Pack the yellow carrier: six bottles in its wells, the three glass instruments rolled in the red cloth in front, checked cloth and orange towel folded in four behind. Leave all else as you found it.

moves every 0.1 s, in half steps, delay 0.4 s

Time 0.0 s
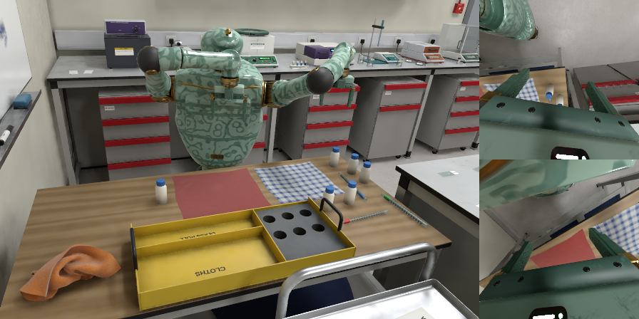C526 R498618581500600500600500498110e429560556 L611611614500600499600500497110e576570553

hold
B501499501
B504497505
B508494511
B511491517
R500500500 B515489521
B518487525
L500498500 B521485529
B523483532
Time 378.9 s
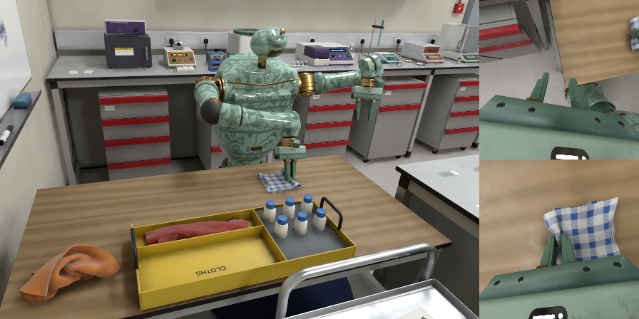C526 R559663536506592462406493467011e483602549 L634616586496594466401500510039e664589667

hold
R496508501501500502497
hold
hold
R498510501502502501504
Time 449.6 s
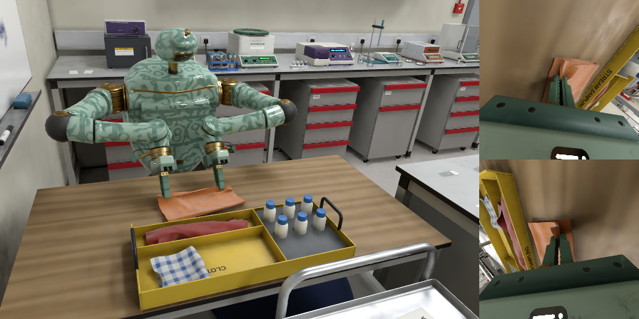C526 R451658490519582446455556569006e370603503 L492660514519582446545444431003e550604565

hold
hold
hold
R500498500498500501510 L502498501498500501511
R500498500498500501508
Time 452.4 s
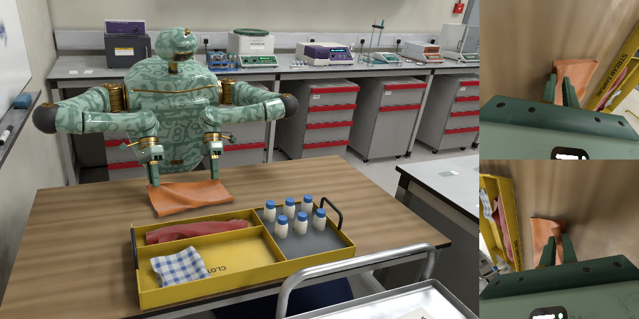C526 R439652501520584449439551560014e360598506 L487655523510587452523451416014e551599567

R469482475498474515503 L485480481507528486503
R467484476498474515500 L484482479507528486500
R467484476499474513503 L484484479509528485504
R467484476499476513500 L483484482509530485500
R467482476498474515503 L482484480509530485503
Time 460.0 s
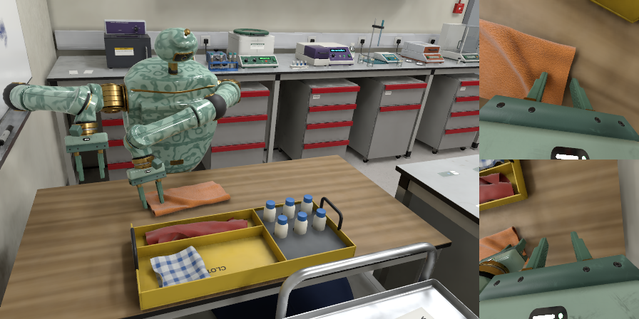C526 R401631472513593465406500466045e329588525 L439662488522594473413507451045e484596545

hold
L504508499502500499495
hold
L504508501500500500500
hold
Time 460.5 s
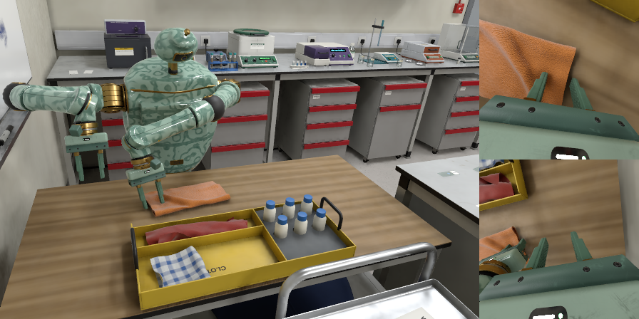C526 R401631472513593465406500466045e329588525 L439662488524594474413509451045e483597545

hold
hold
hold
L502508499500500500494
hold
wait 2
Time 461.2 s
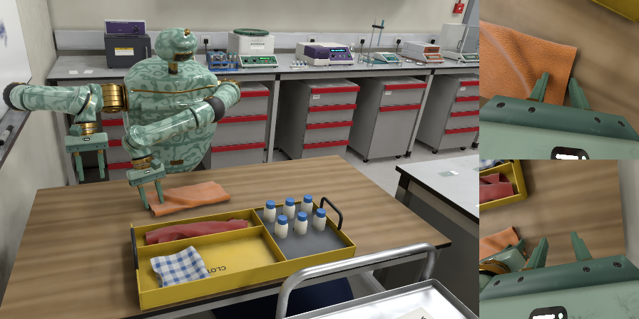C526 R401631472513593465406500466045e329588525 L440662488525594475413510451040e483598545

hold
R500500500
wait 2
L504508501501500502494e515538496
L507508502500500500500e517538495
L509508504500500500494
L509508504499500498494
L509508502502500499494
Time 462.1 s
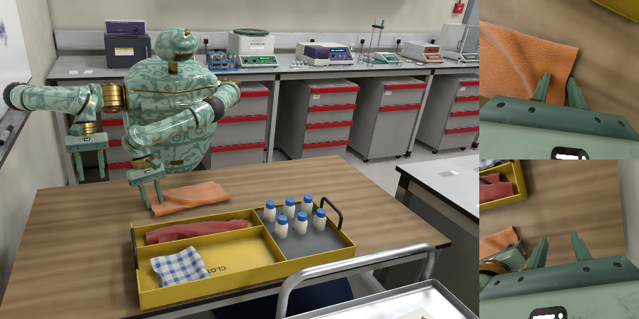C526 R401631472513593465406500466045e329588525 L440662488525593475413510451034e483598545

L509508502502500499494
L509510502501500498494
L509510504
L509510502501500498496
L509510504
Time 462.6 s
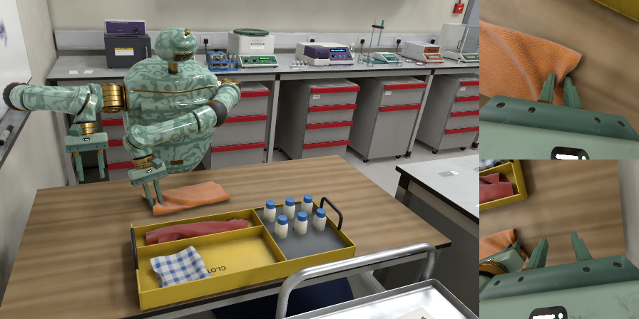C526 R401631472513593465406500466045e329588526 L441662489526593475413512452018e485602544

L509510504501498498497
L509510504503498497500
L507510502501500498497
L506510500502500499500
L504510501502500499497
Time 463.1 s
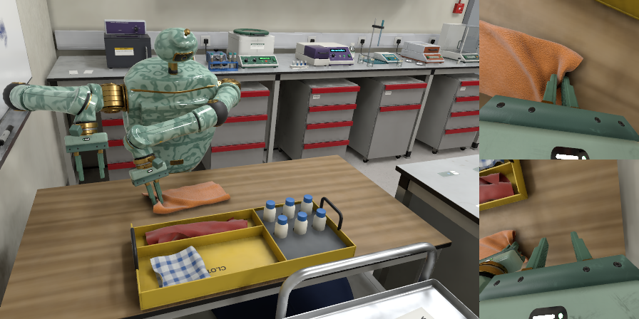C526 R401631472513593465406500466045e329588526 L442662489528593476413514452011e486601544

L504510501
hold
hold
L507502502499498504500
L507492502498498507500
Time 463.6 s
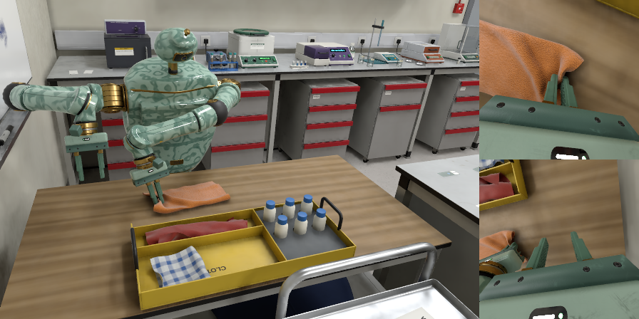C526 R401631472513593465406500466045e329588525 L443662490530593477414516452009e486601544

L509482502496500507500
L507472504496500507497
L508466506496500509500
L510466506496500509500
L512468507494500510500
L515470509494500510500
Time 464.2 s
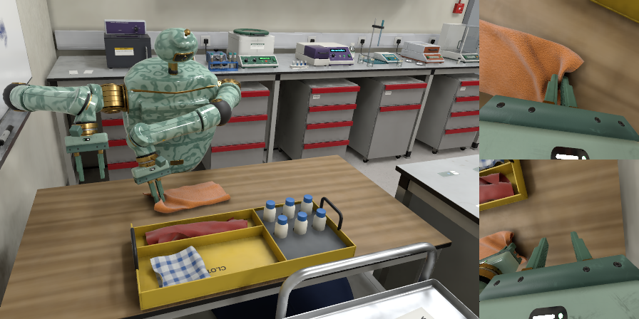C526 R401632472513593465406500466045e329588525 L444660490526593476413511451007e490600544

L515470509496502509500
L515472509496502509500
L515474511494502510500
L519474509494500510500
L521474511494500510500
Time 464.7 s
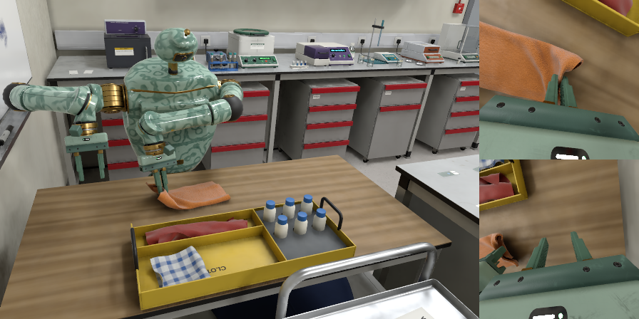C526 R401631472513593465406500466045e329588526 L447651492518594471413502451007e500595544

L522478513494502510500
L522480513494502510500
L524482512495502512500
L524484512495500512500
L526486512495500512500
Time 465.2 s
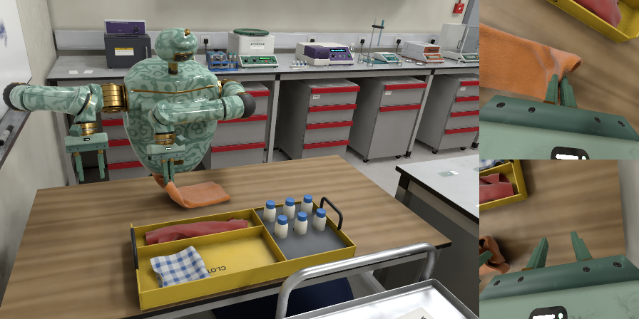C526 R401631472513593465406500466045e329588526 L452645494510594467412492452007e511593546

L521488511494502510500
L518488512496502507500
L513492509497500505500
L507494504499500504500
L505496503
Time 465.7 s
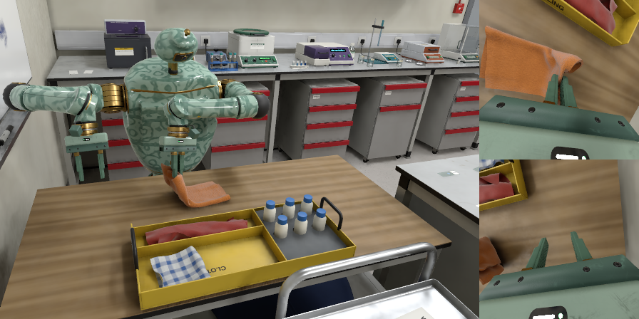C526 R401632472513593465406500466045e329588526 L458640497500592462413481454007e524594549

L502498501
hold
L498500501498500501500
hold
hold
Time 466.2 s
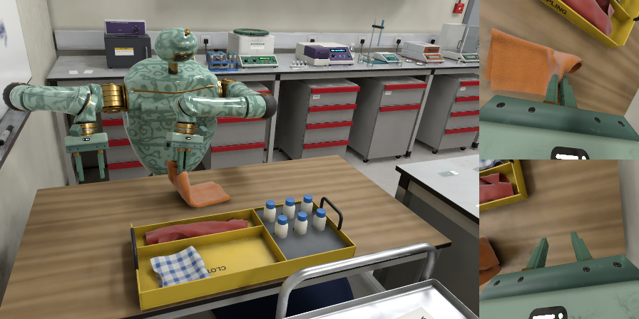C526 R401632472513593465406500466045e329588526 L461638499495592460414476455007e530595552

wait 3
L507498504499500502500
L515498509498500507500
L520500511494502510500
L524500512493502512500
L524500514493502512500
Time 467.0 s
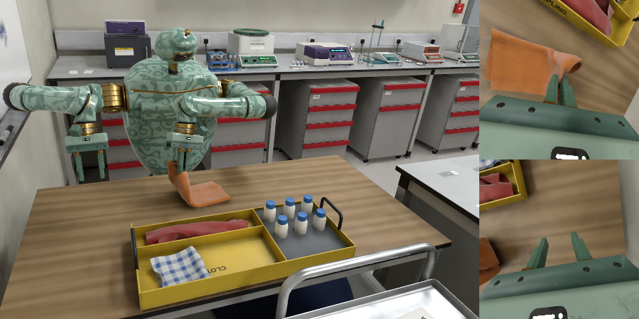C526 R401632472513593465406500466045e329588525 L461638499495591459414476455007e530595552

L526502514495500512500
L526502514495500512500
L524504514493502512500
L524506512493502512500
L524510512493500512500
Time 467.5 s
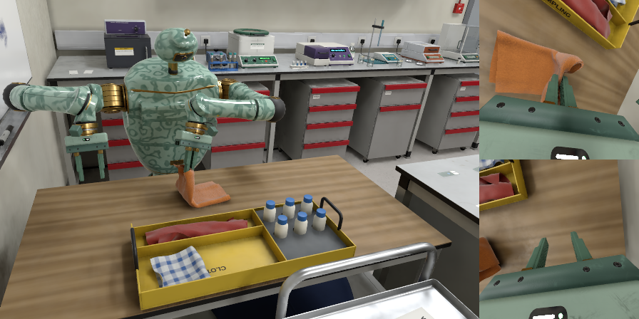C526 R401632472513593465406500466045e329588526 L466638501487589456416466458006e539600556

L524512512495500512500
L522512513495502512500
L522514513495502512500
L521516511495502512500
L520516511495500512500
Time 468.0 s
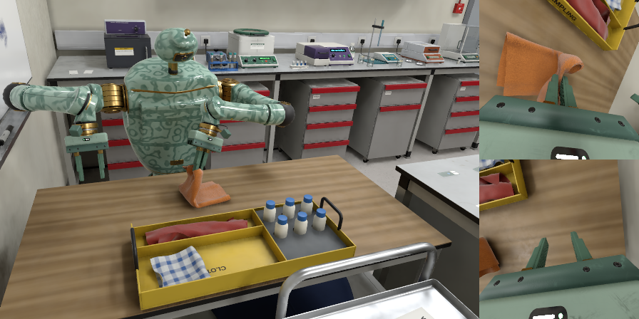C526 R401632472513593465406500466045e329588526 L473640505477584451420455460006e549607565

L520518511495500512500
L517520510493500512500
L517522510492502510500
L517522510494500510500
L517522508495500512500
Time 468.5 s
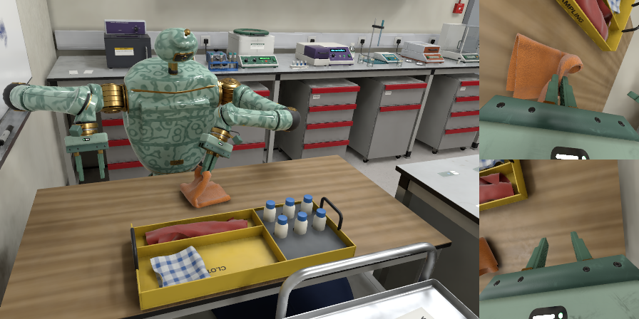C526 R401632472513593465406500466045e329588526 L479644507468579447425445464006e557615574

L514524507495500512500
L512524507494500510500
L510520508496500509500
L510516508496500507500
L507512504497500505500
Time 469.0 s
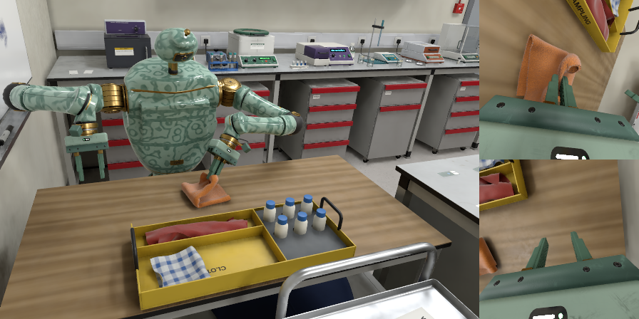C526 R401632472513593465406500466045e329588526 L483650510460572444431436467006e562623584

L505508503497500505500
hold
hold
hold
hold
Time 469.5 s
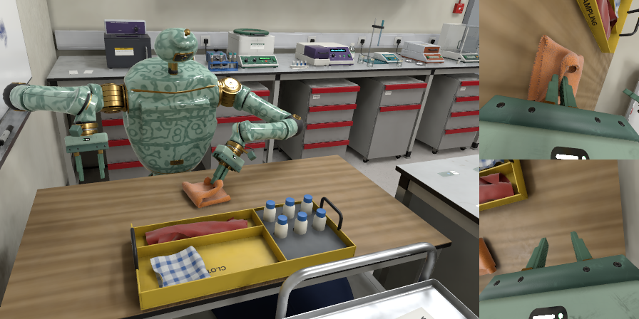C526 R401631472513593465406500466045e329588526 L486655511455567441435430470006e564628592

hold
L501502502500500500510
L502504501500500500512
L504506501
L505506503
hold
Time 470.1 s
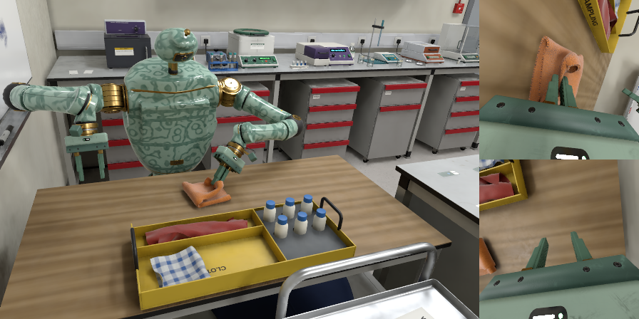C526 R401632472513593465406500466045e329588525 L486655511454566441436429470006e564629593

hold
hold
L507500504
L517500508
L524500512
L529500515
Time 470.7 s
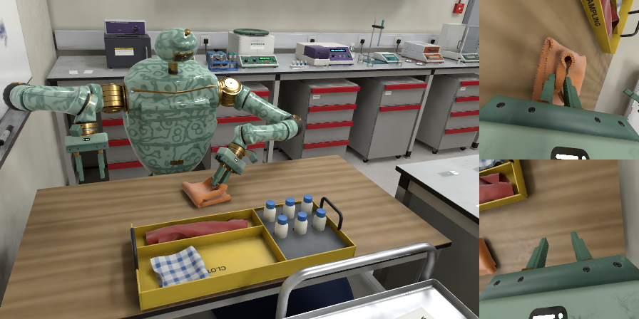C526 R401632472513593465406500466045e329588525 L487657511454566441436429470018e565629594

L531500517
L531500517
L531496515501500498500
L529490515503500495500
L524480514505500488500
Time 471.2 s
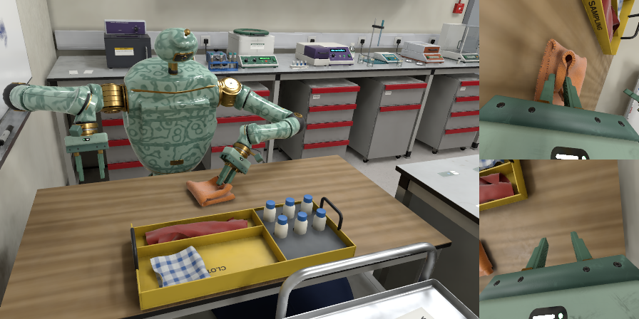C526 R401632472513593465406500466045e329588525 L493657514454566441436429470018e567628599

L518474512507502486500
L515470511508502483500
L515470511508502483500
L513468511508502481500
L513470511508500483500
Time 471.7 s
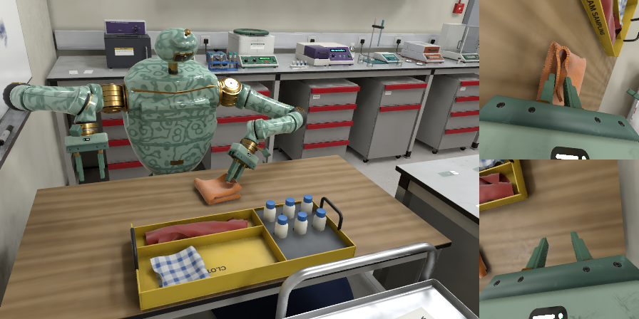C526 R401631472513593465406500466045e329588525 L500654518458570443432434468018e570624605

L511474510509500485500
L510478508507500488500
L508484506504502491500
L505488505502502493500
hold
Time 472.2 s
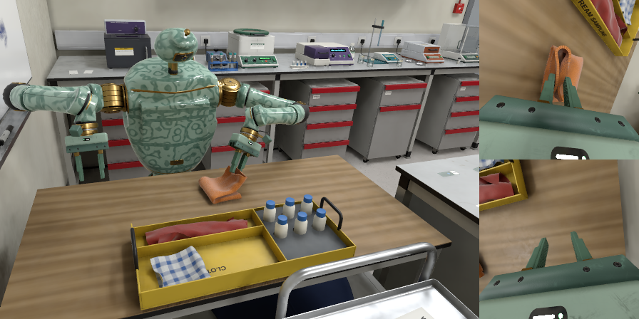C526 R401632472513593465406500466045e329588525 L504647520469580448423447465018e571616601

hold
hold
hold
L501500502500500500513
L503500503500500500527
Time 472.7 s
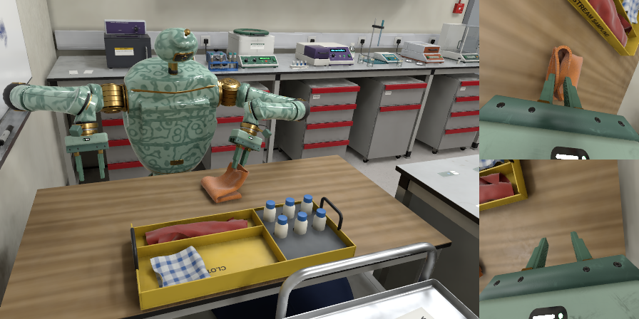C526 R401632472513593465406500466045e329588525 L505644521474583451419453464018e571612599

L505500503
L505500503
hold
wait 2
R515498509 L510498506
R531498515 L521498511
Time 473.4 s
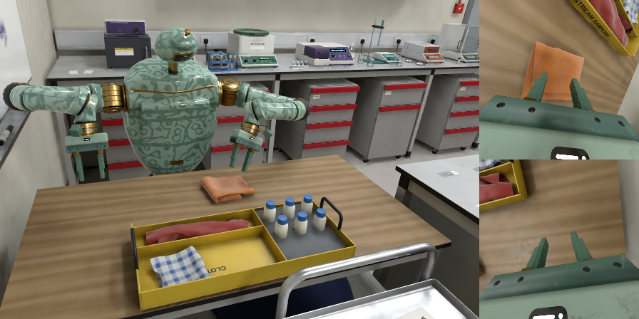C526 R401631472513593465406500466045e329588525 L506644522474583451419453464045e571613600

R547498523 L532496519
R557498527 L537494521
R561500527498500501500 L537492523499500498500
R561500527 L535490524501500496500
R561502527500498500500 L533486522504500491500
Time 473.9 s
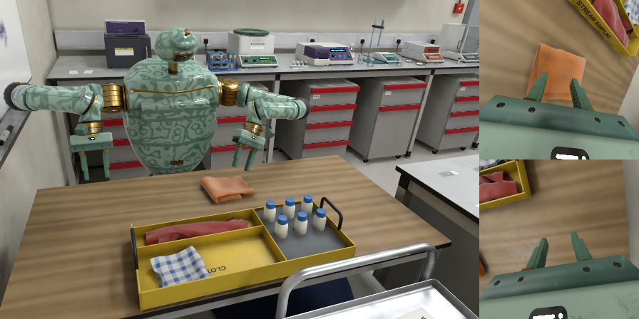C526 R405631474513593465406500466045e331587524 L509644523474583451419453464045e572612602

R560504530500496500500 L529482523505502488500
R559506528500496500500 L525480524507502486500
R561506527500496500500 L525480524506502484500
R561506527500496500500e552486478 L524480523506502484500
R561506527500496500500e557484481 L524478523507502486500
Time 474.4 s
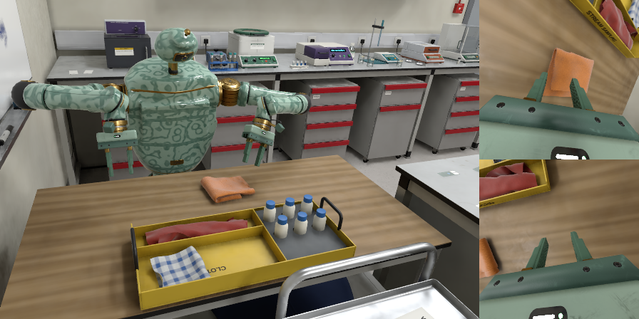C526 R421632481513593465406499465045e342584517 L519642529478585452417458463045e574610612

R561504527500496500500 L523478525507502486500
R561504527 L523478525507502486500
R561506527499496498500 L525480524507504486500
R560508526499496498500 L524478523507502486500
R561506527500496500500 L523478523506502484500
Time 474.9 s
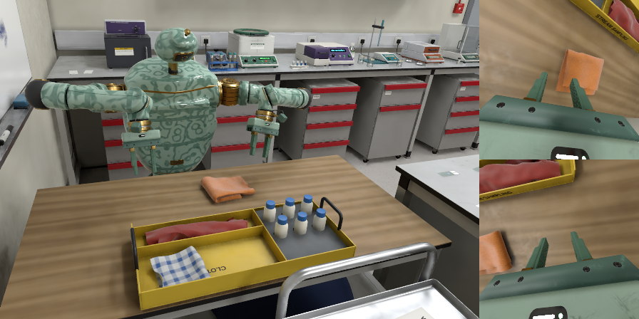C526 R438634489513593465408499462045e355580511 L526636535489590457412471463045e574605615

R561506527500496500500 L523478525506502484500
R561506527500496500500 L525478524507502486500
R559506528499496498500 L524478523507502486500
R552504524 L520480520507502488500
R542502518500498500500 L517484518505502488500
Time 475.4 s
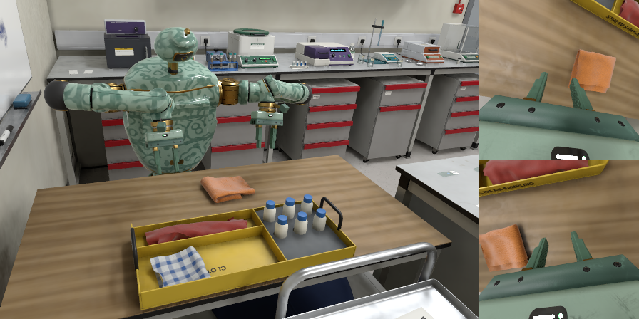C526 R454636496515593465409499459045e372579507 L532631541500593462408486464045e574601617

R531502515500498500500 L512488513
R520502511 L508490508501500496500
R510500506 L503494505501500498500
L501498502501500498500
hold
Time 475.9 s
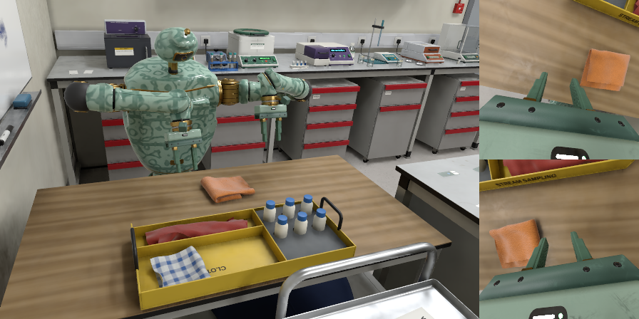C526 R468637502515593466410499457045e387579506 L538626546511594467406498465045e574597619

hold
hold
hold
R498500501
hold
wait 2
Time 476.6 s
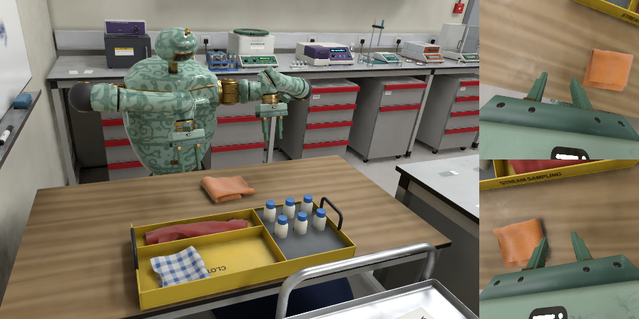C526 R470638503516593466410499456045e390580506 L539625547512594468406500465045e574597619

R489498497 L489508490
R476498494 L478516481499500502500
R464500489502498499500 L467526469499498504500
R459500486 L464530464497496505500
R457500484500500500500 L461532463497498505500e494506454
R457498484 L461534463497498505500
R455498487 L461534463497498505500
